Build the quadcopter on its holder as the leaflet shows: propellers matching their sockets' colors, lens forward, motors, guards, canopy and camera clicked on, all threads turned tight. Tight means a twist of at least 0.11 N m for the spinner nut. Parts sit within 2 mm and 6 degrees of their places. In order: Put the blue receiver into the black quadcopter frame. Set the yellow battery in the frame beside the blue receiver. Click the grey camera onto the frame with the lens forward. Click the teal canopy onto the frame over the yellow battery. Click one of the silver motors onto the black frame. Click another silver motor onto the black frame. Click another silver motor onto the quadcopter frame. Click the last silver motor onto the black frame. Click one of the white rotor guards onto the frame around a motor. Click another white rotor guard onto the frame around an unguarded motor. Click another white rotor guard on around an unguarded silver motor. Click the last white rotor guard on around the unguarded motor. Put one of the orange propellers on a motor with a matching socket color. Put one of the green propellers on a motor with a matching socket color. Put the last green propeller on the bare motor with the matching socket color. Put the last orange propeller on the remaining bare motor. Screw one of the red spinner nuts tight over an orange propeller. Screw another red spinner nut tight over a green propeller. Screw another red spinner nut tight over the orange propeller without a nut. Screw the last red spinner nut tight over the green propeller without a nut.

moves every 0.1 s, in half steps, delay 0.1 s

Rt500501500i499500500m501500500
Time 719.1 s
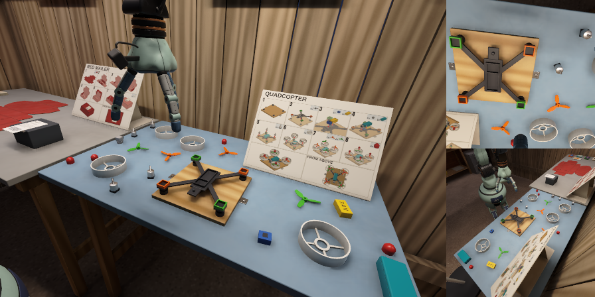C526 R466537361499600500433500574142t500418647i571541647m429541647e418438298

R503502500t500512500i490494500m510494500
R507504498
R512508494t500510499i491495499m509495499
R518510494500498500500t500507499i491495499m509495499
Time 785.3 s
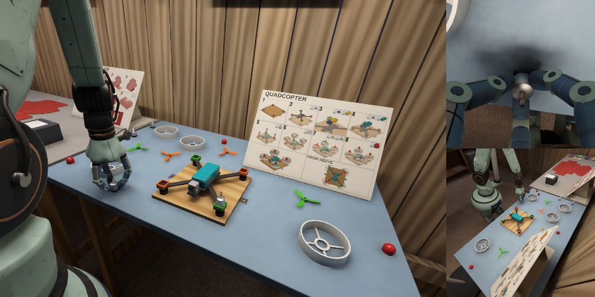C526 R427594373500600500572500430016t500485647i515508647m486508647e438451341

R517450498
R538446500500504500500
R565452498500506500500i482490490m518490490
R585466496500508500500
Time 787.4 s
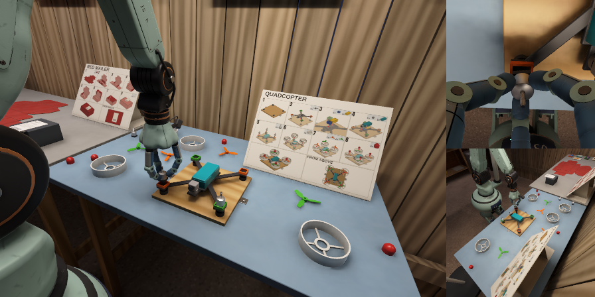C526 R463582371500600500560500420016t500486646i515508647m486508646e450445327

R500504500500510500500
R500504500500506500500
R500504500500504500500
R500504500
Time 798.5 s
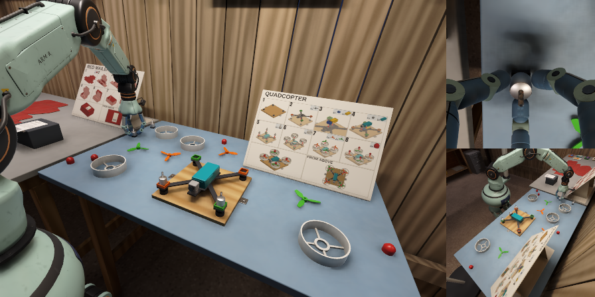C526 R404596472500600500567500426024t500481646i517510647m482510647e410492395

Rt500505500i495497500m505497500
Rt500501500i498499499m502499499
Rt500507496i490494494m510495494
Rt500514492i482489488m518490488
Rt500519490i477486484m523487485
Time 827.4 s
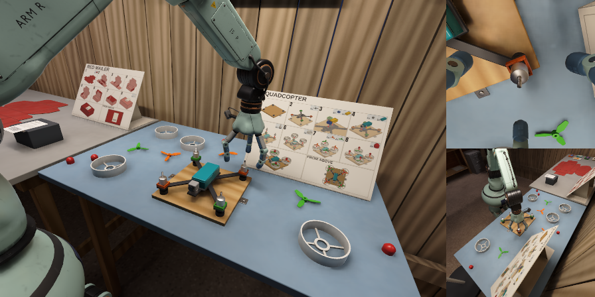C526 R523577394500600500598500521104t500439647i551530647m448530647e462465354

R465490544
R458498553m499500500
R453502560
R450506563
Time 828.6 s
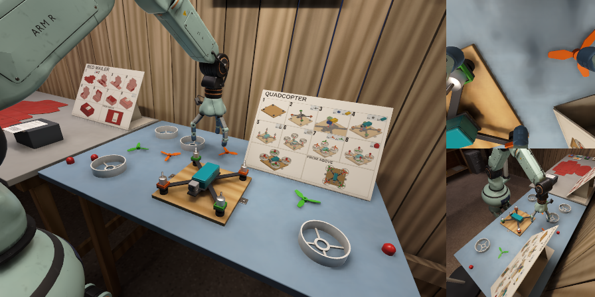C526 R494578430500600500598500521115t500434647i557533647m443533647e450470370

R452514561
R454516558
R457518555
R460520550
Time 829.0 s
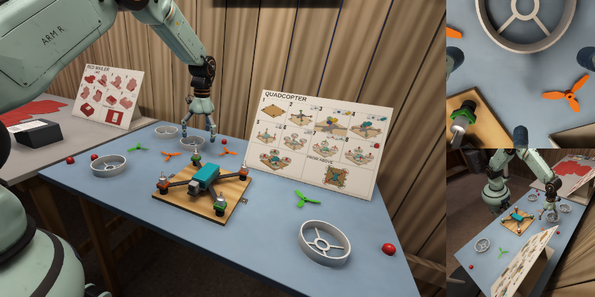C526 R483582444500600499598500521115t500434647i557533647m443533647e446476377

R465520544
R473520534
R479520527
R485518516
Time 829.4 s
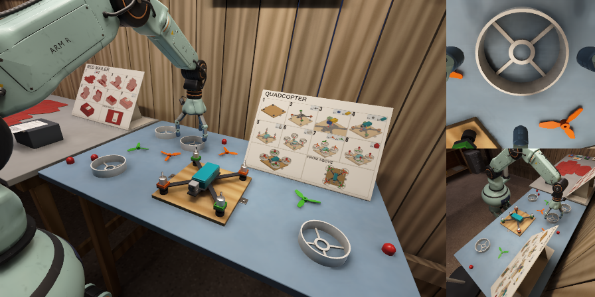C526 R476586453500600499598500521115t500434647i557533647m443533647e444482383

R493516509
R498510503
R500504500
R500502500
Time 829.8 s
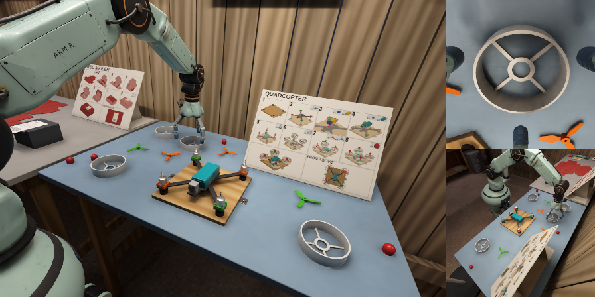C526 R473589456500600500598500521115t500434647i557533647m443533647e443485385

hold
hold
hold
R501512498
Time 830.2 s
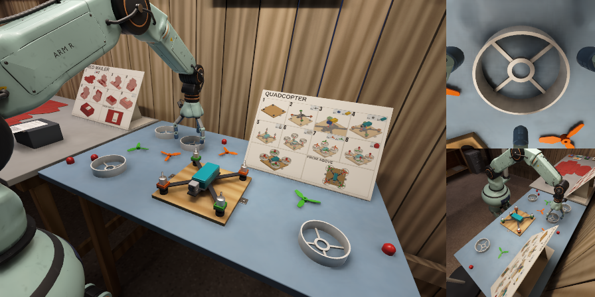C526 R473590456500600500598500521115t500434647i557533647m443533647e443485385

R501524498
R502530501
R502528501
R500518500
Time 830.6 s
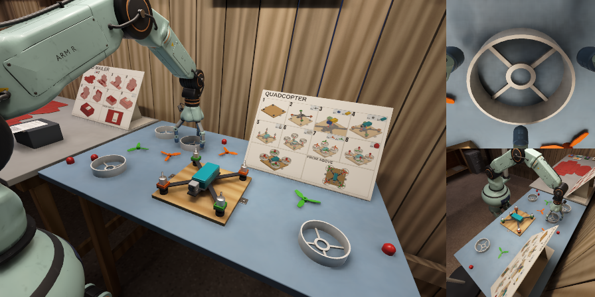C526 R474595456500600500598500521115t500434647i557533647m443533647e444487386

R498508499
hold
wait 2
Rt500505500i496498500m503498500
hold
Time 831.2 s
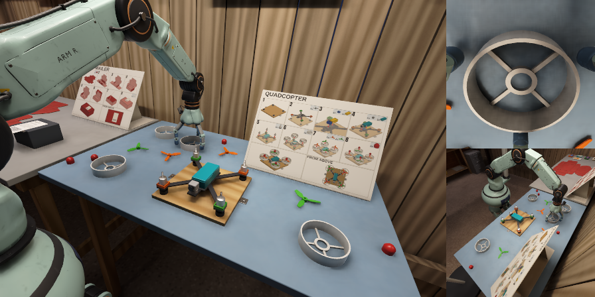C526 R474596456500600500598500521115t500434647i557533647m443533647e444489387

Ri496498500m503498500
Rt500502500i496497500m504498500
Ri496497500
Rt500497500i496497500m504498500
Ri496498500m504498500
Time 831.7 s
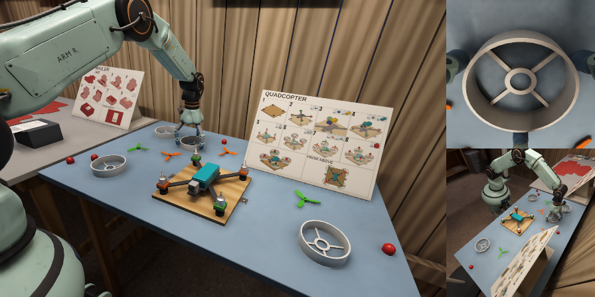C526 R474596456500600500598500521104t500439647i551529647m448530647e444489387

Rt500501500i498500500m501500500
Rt500509500i491495500m509495500
Rt500516500i482490499m517490499
Rt500519499i477487497m523486498
hold
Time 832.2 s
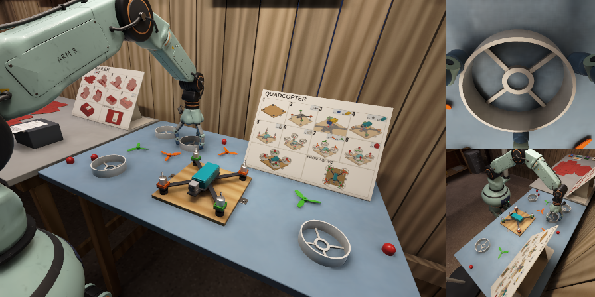C526 R474596456500600500598500521099t500440647i548527647m450529647e444489387

R500492500
R500480500
R501462496500502500500
R504444488500506500500
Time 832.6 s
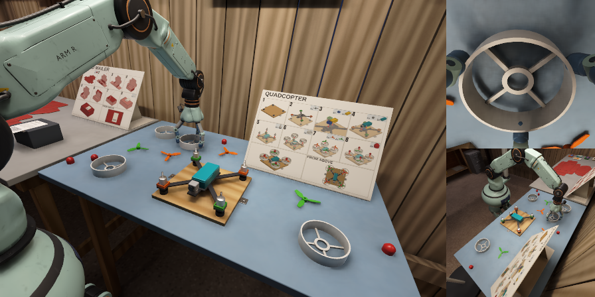C526 R474593456500600500598500521099t500440647i547527647m450529647e444487386

R507434472500510500500
R510432449500516500500
R514438427499518502500
R517450414499518502500
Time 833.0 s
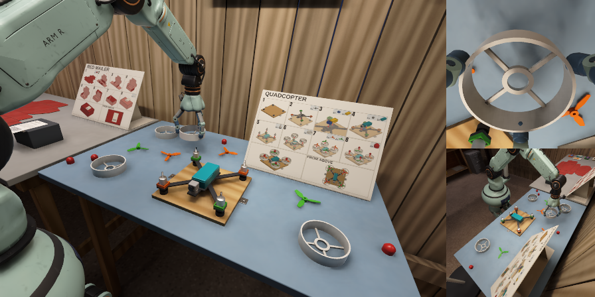C526 R475579447500600500599500512098t500440647i547527647m450529647e443476379

R519464408500518500500
R519474405499518502500
R518482410497518500500
R518490420497516500500
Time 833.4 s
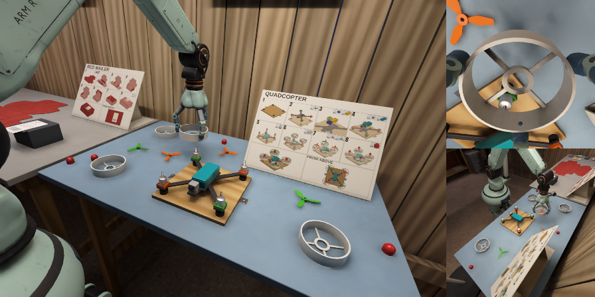C526 R479572427500600501600500498098t500440647i547527647m450529647e442462366

R515498433497512500500
R513504449499510502500
R508510468500508500500
R504512482
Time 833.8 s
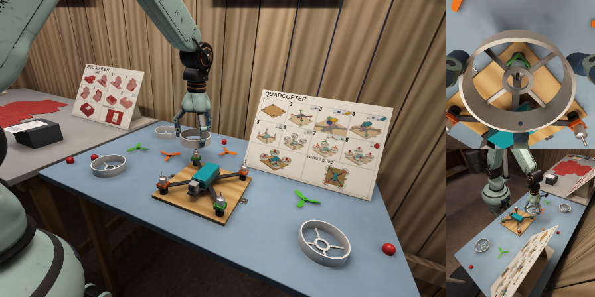C526 R482572414499600501599501489098t500440647i547527647m450529647e441456358

R501510493498502499500
hold
R500502500
hold
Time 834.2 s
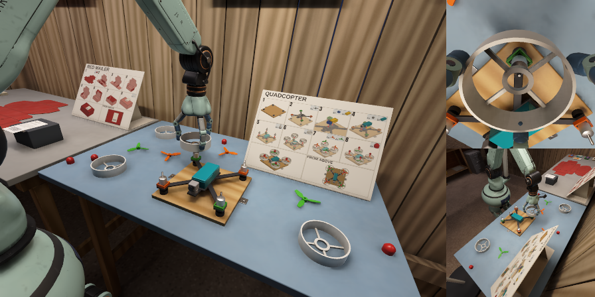C526 R483573412500600500599500487098t500440647i547527647m450529647e441456357

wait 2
R502510501500498500500
R503518500
R501524498500496500500
R500524500500494500500
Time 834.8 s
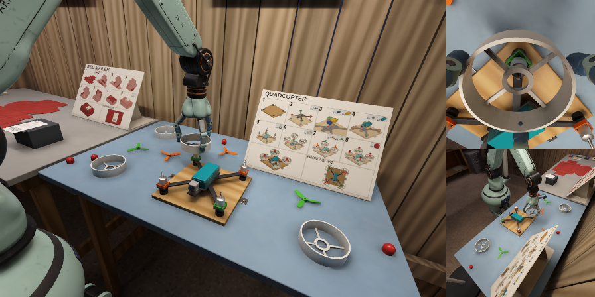C526 R483575412500600500599500488098t500440647i547527647m450529647e442457358

R500518500
R500510500
R500506500m523488498
R500508500
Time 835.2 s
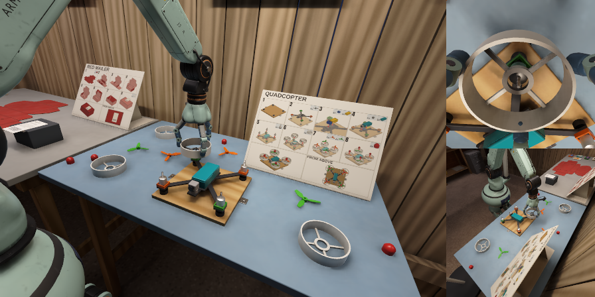C526 R483579412500600500600500491098t500440647i547527647m450529647e443458360

R500510500
R500508500
R500504500
R500502500
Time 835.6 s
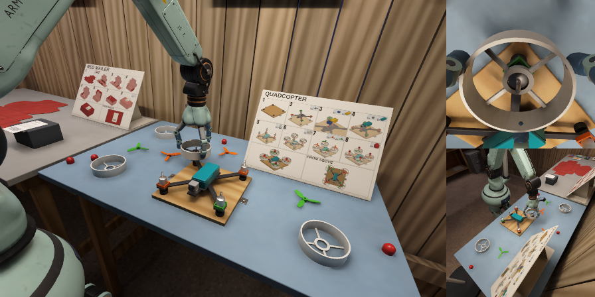C526 R483581412500600500600500491098t500440647i547527647m451529647e444459361

hold
hold
R500506500
R500514500
R500516500
